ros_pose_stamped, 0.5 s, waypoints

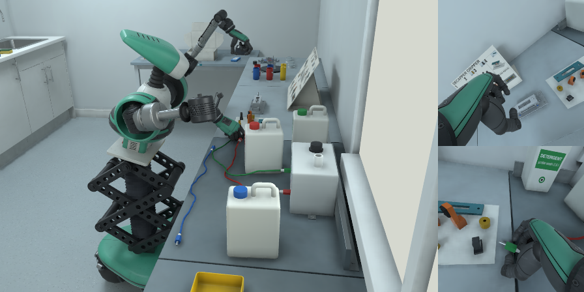R 435 82 847, 13 43 -90, 94 -35 -3, 18, tips 17 24 106, 17 70 108, 6 43 74, -9 41 67, -21 39 59. L 418 439 1149, 0 0 -100, -100 -1 0, 18, tips 17 -24 106, 17 -70 108, 6 -44 74, -10 -40 66, -21 -39 59. Base. Camera 668 -1652 1600, -16 90 -41, 99 17 -2
right_pose: {position: {x: 0.4351, y: 0.0815, z: 0.8473}, orientation: {x: -0.801, y: -0.554, z: -0.178, w: 0.144}}
right_gripper: {position: 0.0179}
right_thumb: {thumb_x: 0.0166, thumb_y: 0.0236, thumb_z: 0.1060}
right_index: {index_x: 0.0171, index_y: 0.0702, index_z: 0.1076}
right_middle: {middle_x: 0.0063, middle_y: 0.0429, middle_z: 0.0738}
right_ring: {ring_x: -0.0091, ring_y: 0.0408, ring_z: 0.0669}
right_little: {little_x: -0.0210, little_y: 0.0386, little_z: 0.0592}
left_pose: {position: {x: 0.4183, y: 0.4386, z: 1.1492}, orientation: {x: -0.709, y: 0.705, z: 0.000, w: 0.003}}
left_gripper: {position: 0.0181}
left_thumb: {thumb_x: 0.0171, thumb_y: -0.0238, thumb_z: 0.1062}
left_index: {index_x: 0.0168, index_y: -0.0703, index_z: 0.1076}
left_middle: {middle_x: 0.0064, middle_y: -0.0435, middle_z: 0.0743}
left_ring: {ring_x: -0.0101, ring_y: -0.0399, ring_z: 0.0661}
left_little: {little_x: -0.0212, little_y: -0.0395, little_z: 0.0590}
base: {forward: 0.0000, left: 0.0000, turn_left: 0.000}

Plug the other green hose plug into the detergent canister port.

right_pose: {position: {x: 0.4352, y: 0.0817, z: 0.8480}, orientation: {x: -0.801, y: -0.553, z: -0.177, w: 0.148}}
right_gripper: {position: 0.0188}
right_thumb: {thumb_x: 0.0166, thumb_y: 0.0234, thumb_z: 0.1060}
right_index: {index_x: 0.0165, index_y: 0.0699, index_z: 0.1079}
right_middle: {middle_x: 0.0063, middle_y: 0.0442, middle_z: 0.0742}
right_ring: {ring_x: -0.0097, ring_y: 0.0410, ring_z: 0.0671}
right_little: {little_x: -0.0208, little_y: 0.0387, little_z: 0.0593}
left_pose: {position: {x: 0.4186, y: 0.4387, z: 1.1488}, orientation: {x: -0.709, y: 0.705, z: 0.000, w: 0.003}}
left_gripper: {position: 0.0184}
left_thumb: {thumb_x: 0.0170, thumb_y: -0.0238, thumb_z: 0.1062}
left_index: {index_x: 0.0168, index_y: -0.0701, index_z: 0.1076}
left_middle: {middle_x: 0.0064, middle_y: -0.0438, middle_z: 0.0747}
left_ring: {ring_x: -0.0103, ring_y: -0.0404, ring_z: 0.0663}
left_little: {little_x: -0.0209, little_y: -0.0395, little_z: 0.0591}
base: {forward: 0.0003, left: -0.0001, turn_left: 0.000}
